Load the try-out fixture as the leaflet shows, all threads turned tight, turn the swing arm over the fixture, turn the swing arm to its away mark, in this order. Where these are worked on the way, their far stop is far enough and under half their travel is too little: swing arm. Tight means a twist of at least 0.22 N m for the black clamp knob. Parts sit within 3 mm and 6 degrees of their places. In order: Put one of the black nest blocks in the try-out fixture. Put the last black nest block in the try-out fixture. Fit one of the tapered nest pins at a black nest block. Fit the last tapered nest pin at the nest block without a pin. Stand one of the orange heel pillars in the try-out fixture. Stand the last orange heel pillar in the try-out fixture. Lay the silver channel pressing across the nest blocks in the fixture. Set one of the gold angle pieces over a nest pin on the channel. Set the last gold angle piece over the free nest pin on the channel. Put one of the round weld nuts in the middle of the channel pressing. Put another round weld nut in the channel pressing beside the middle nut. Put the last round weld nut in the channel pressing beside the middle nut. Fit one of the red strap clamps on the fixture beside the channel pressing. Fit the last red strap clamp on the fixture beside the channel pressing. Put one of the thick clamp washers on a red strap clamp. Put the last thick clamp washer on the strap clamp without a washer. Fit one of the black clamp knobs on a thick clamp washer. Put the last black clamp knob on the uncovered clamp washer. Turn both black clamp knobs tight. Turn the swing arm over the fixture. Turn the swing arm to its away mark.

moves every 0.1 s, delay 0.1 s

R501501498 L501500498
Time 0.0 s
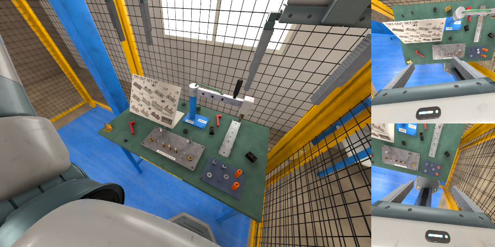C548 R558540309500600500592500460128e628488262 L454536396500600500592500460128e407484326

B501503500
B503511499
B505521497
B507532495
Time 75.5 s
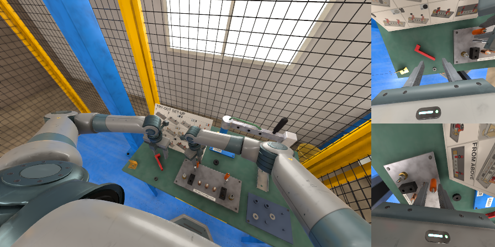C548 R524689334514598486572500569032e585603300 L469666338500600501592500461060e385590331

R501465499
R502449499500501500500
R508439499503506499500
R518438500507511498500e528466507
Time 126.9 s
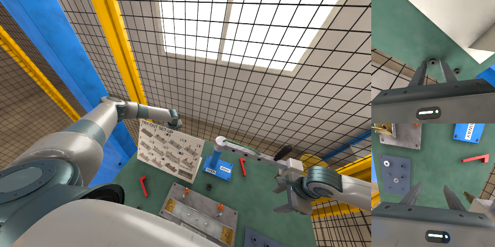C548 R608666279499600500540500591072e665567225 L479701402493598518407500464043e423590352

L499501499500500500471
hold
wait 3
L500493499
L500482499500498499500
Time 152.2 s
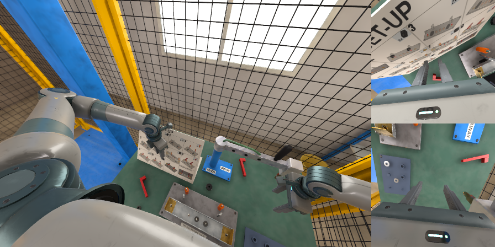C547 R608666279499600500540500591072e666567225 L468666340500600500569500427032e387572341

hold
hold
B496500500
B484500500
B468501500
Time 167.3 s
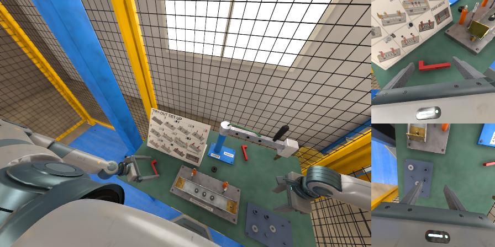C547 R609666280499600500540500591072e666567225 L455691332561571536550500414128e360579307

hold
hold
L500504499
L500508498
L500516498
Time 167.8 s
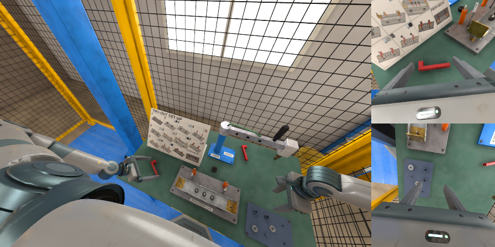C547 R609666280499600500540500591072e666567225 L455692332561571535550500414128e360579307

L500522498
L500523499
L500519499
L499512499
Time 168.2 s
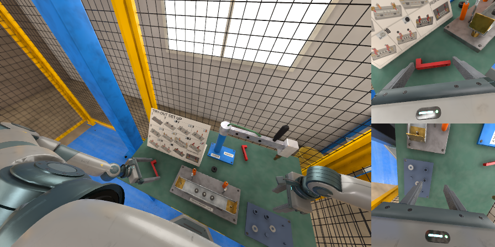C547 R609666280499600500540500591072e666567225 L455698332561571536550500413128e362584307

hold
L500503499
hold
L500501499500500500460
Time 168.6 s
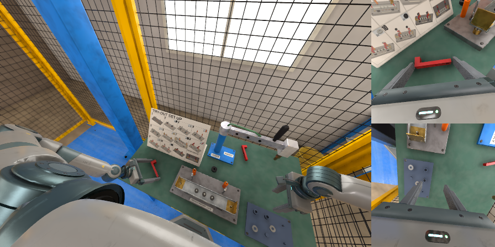C547 R609666280499600500540500591072e666567225 L455700332561571535550500414128e362586307

L500501499500500500460
L500501499500500500460
L500501499500500500490
L500501499500500500490
L500501499500500500490
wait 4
L500494499499499499500
L500485499496497498500
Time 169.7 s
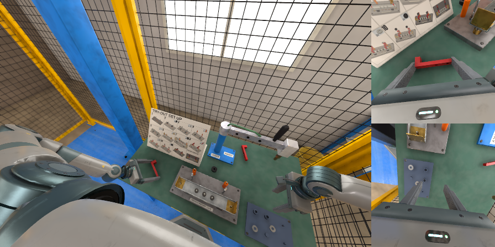C547 R609666280499600500540500591072e666567225 L455700332561571536550500414118e362585307

L503472498487491495500
L507462496478485492500
L513457493471480490500
L520456491468477489500
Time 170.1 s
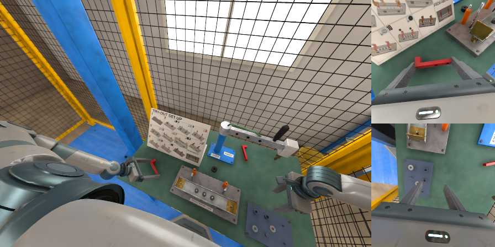C547 R609666279500600500540500591072e666567225 L456692331561573531559484421118e360577307

L525459490468477489500
L529463489468478490500
L532467489468478491500
L536469487466477492500
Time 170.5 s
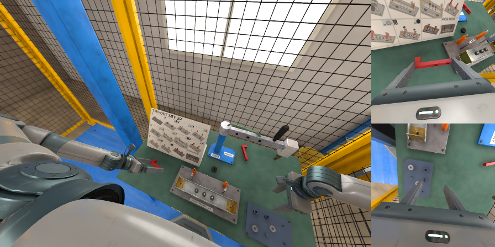C547 R609666280500600500540500591072e666567225 L463679329562575520572454449118e360571310

L541471485464475494500e513497522
L545473484463474495500e517502526
L547475483462473496500e521506529
L548477483462473497500
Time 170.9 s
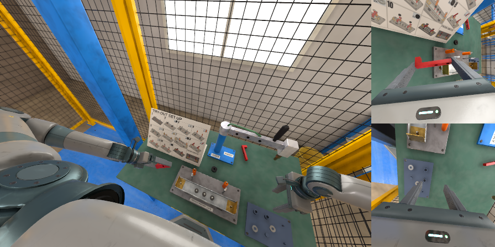C547 R609666280500600500540500591072e666567225 L476670325563577508577437492118e364571317

L549479483461473498500
L551482483461474499500
L551485483461474501500
L552489483462474502500
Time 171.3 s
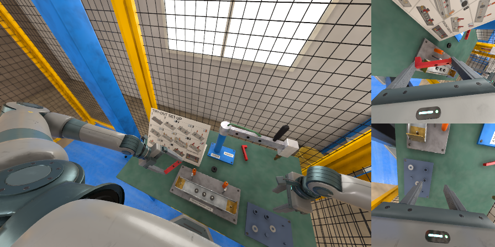C547 R608666279499600500540500591072e666567225 L491664320564576494572443541118e373576326

L551496483462474504500
L547507484463475505500e542528527
L540516486466477505500e538526522
L528523490470480505500
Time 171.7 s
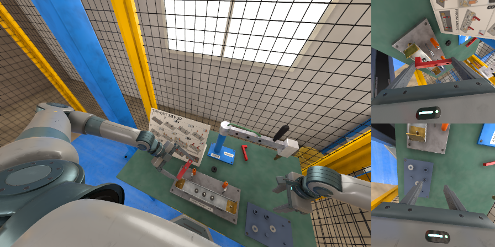C547 R608666279499600500540500591072e665567225 L507663315564574480557472577118e386585335

L516524492476484505500
L507520495483488504500
L502513497490492502500
L501507498495496501500
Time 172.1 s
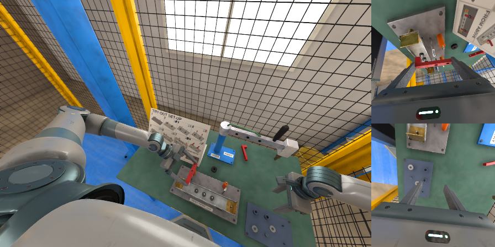C548 R608666279499600500540500591072e665567225 L513670313564571472543496590118e391590337

L500504499
hold
L500501499499500500500
hold
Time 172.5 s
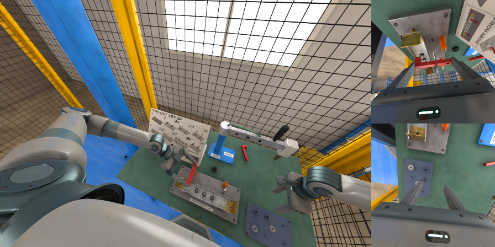C547 R608666279499600500540500591072e665567225 L513672313564571472541499591118e392591337

hold
hold
L499503499
L499506498500500499500
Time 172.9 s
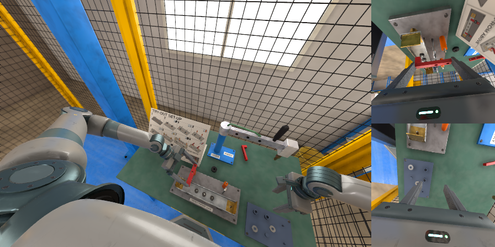C547 R608666279499600500540500591072e665567225 L513672313564571471541500591118e392591337

L499509498
L499511499
L499511499
L499510499
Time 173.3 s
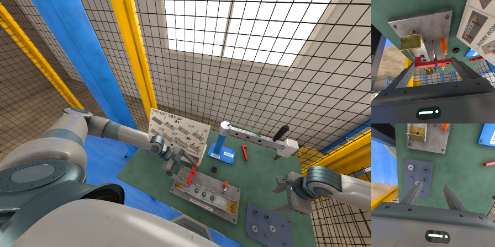C547 R608666279499600500540500591072e665567225 L513675312565570471541500591118e392593336

L499508499
L499506499
hold
hold
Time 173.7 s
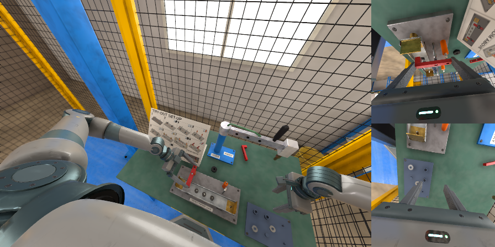C547 R608666279499600500540500591072e665567225 L513677312565570471541500591118e392594336

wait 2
L500503499
L500506499
L500511499
L499514499
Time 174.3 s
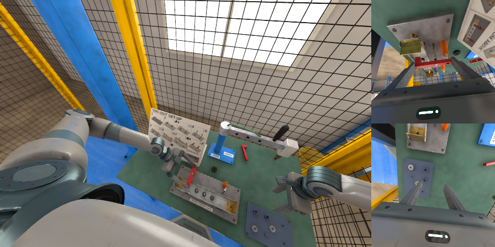C547 R608666279499600500540500591072e665567225 L513678312565570471541500591118e393595336

L499515499
L499512499
L500508498
hold
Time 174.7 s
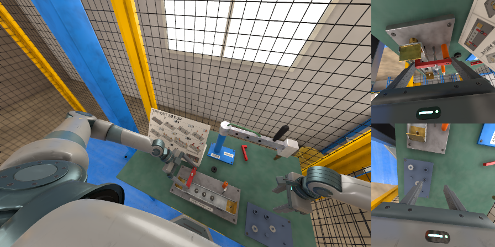C547 R608666279499600500540500591072e665567225 L513682312565570471541500591118e394596336

hold
hold
R499495503502503500462
R499491510504508500500
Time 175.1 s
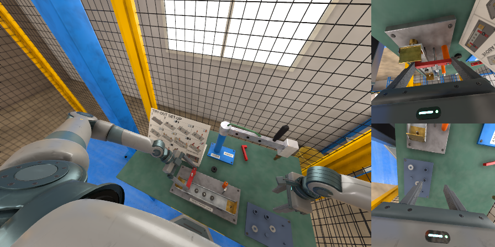C547 R608666279499600500540500591072e665567225 L513683312565570471541500591118e394597336

R498494527509515500500
R496503544513522501500
R495515559516528502500
R495524567518532504500
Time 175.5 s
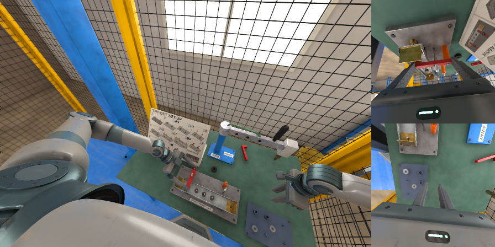C547 R608665288500600509555492583034e665570228 L513683313565570471541500591118e394597336

R494529571520533506500
R494531573521534507500e486537523
R494531573522534509500e483541521
R494531574522533511500e481544519
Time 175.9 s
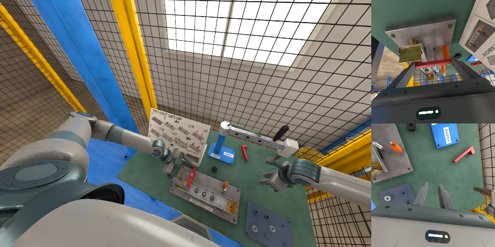C547 R606674311501596529581482556034e660581235 L513683312565570471541500591118e394597336

R494531573523533513500e478549516
R494531572523531515500 Le502496504
R495530567522529516500
R497527562520526515500 L499500499500500500500
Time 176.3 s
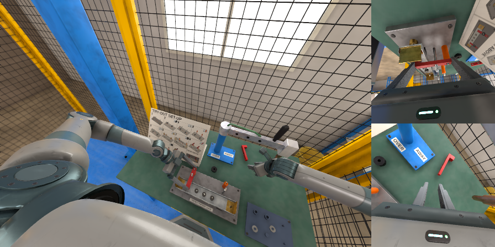C548 R605683334503587550597486519034e653596240 L513683312565570471541500591118e394596336

R504522556516521513500
R511516552512515510500
R516511547508509506500
R517507542e487503524 L500500499
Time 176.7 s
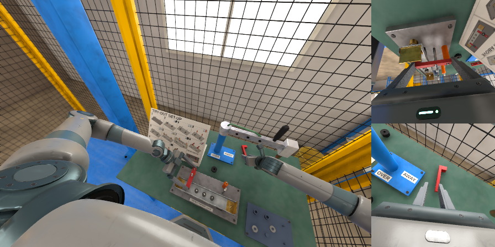C548 R606690352504578562600498496034e646607244 L513683312565570471541500591118e394596336

R514505532
R511502522
R506501512
R503500506
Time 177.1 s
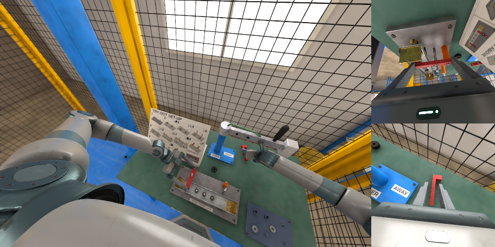C548 R611691362504577564600500494034e643607249 L513683312565570471541500591118e395596336

hold
hold
hold
hold
hold
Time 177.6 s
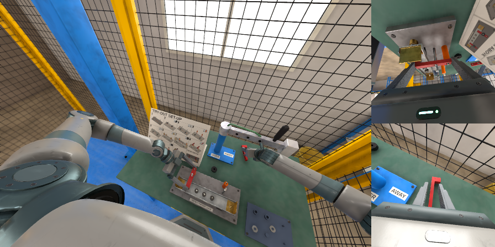C548 R611691364504576564600500494034e643607250 L513683312565570471541500591118e395596336

hold
R501501498
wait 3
R500500499
hold
hold
R500503499
R499508499
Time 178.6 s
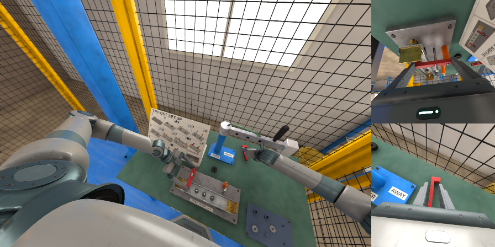C548 R612691363504577564600500494034e643607250 L513683312565570471541500591118e395596336

R499515498
R499521498
R499521498
R499518499
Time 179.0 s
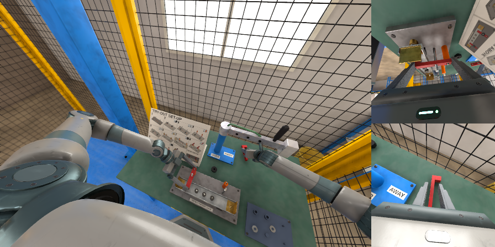C548 R611696363504577564600500494034e641610250 L513683312565570471541500591118e395596336

hold
R500506499
hold
hold
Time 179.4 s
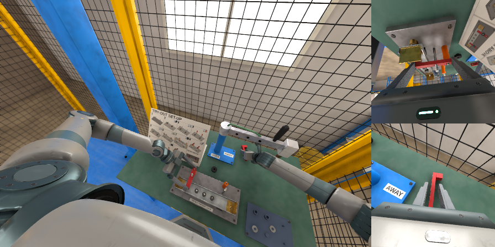C548 R611700363504576564600500494034e640611250 L513683312565570471541500591118e395596336

hold
R500500499500501500466 L500501498500500500510
hold
hold
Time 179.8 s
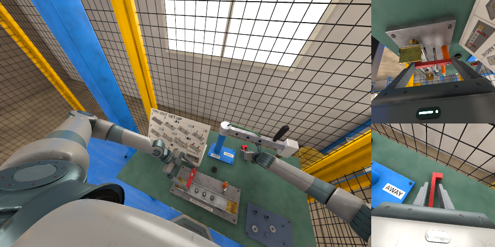C548 R611700363505577564600500493012e640611250 L513683312565570471541500591128e395596336

L500501499
hold
hold
R499494498500499500500 L500494499
R497489494500497500500 L499485499501501500500
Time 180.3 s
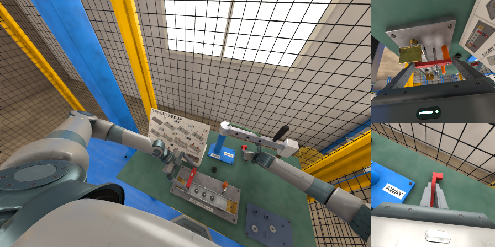C548 R611700363505577564600500493012e640611250 L513683312565570471541500591128e394596336

R492486480499492500500e517482492 L496472501506505503500
R485487463498486500500 L489464505513510506500
R478490445497480500500 L476463512520517510500
R473494434497476500500 L462468521525523514500
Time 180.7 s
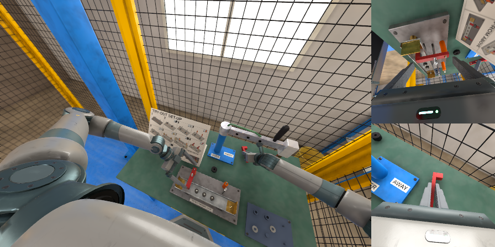C548 R608696354497578563600500505012e646606245 L510673314559576473549493587128e392590337

R471496427498473500500 L451476528527527516500
R469499425499472501500e526473466 L445484532527530518500e494459510
R469500425500472501500e523474468 L441490534525532520500e496462509
R469501428501473502500e519476471 L439494535523533521500e499466508
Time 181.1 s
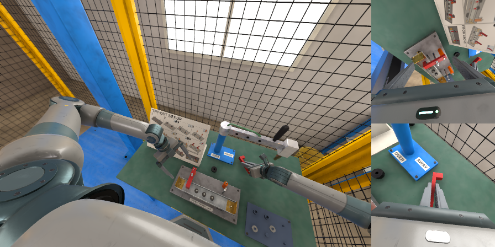C547 R598695332479579558594500534012e654599234 L494666324538591484574481564128e389577340

R473502436502476502500e515480475 L440496535520533522500
R477503446503480502500e511485480 L443497533517532521500
R483504460503485501500 L450498528513528519500
R489505472502490501500 L458500523510524517500
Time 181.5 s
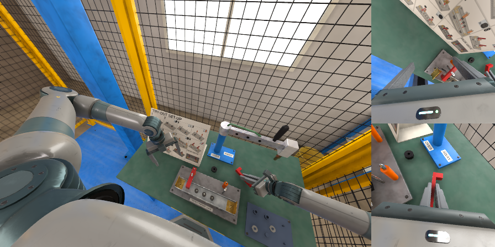C547 R591696315465577553584500554012e658594226 L477665335513599495594489531128e388569342

R493507484 L469502516507517513500
R497509492 L480504511504512509500
R498509497 L489504506
R499507498 L494503503501503503500
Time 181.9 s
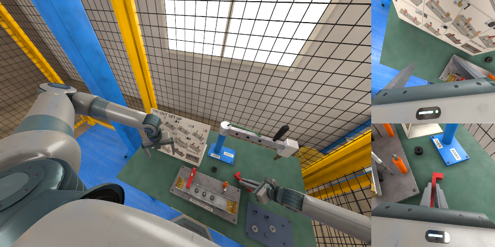C547 R589698311462577552581500558012e658595225 L469665339501600499599499515128e389568342

R500505499
R500503499
hold
hold
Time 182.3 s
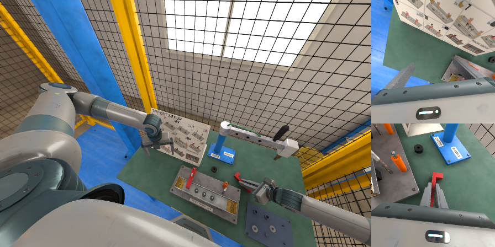C547 R589699311462577552581500558012e657596225 L468666340500600500599500514128e389568342

hold
R499501499500499500510
hold
hold
R500501499
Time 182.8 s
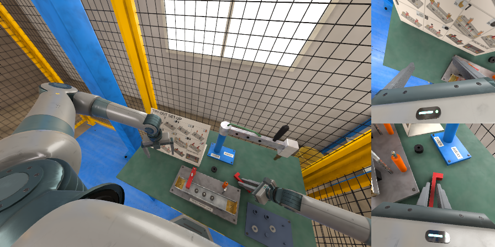C547 R589699311462577552581500559022e657595225 L468666340500600500599500515128e389568343

R500500499
R500492499
R500484499499502500500
R501476499494512500500
R502472498488523499500
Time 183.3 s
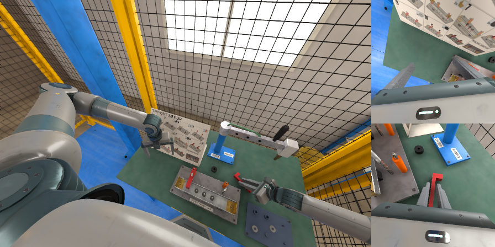C547 R589697311462577552581501558022e658593225 L468666340500600500599500515128e389568342

R503470498485534499500
R503470497483540499540e496507506
R503471498485544498540
R501471498487545498540
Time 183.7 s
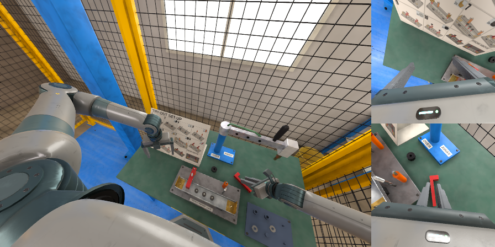C547 R590687311481585548596507526049e658595225 L468666340500600500599500515128e389568343

R499476498491542497540
R497483498494538497540
R497498498496538496527e475531531
R499512498498540495500
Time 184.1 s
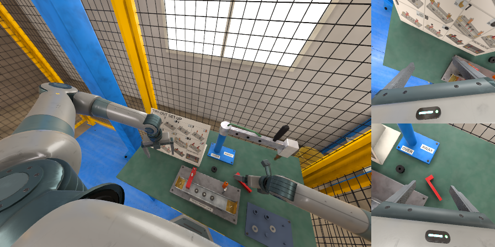C548 R590680310504590542598505481127e652603232 L468666340500600500599500515128e389568342

R502523498501542494500
R504527498503543493500e459546523
R504526497505539493500e461542518
R504522497506533493500
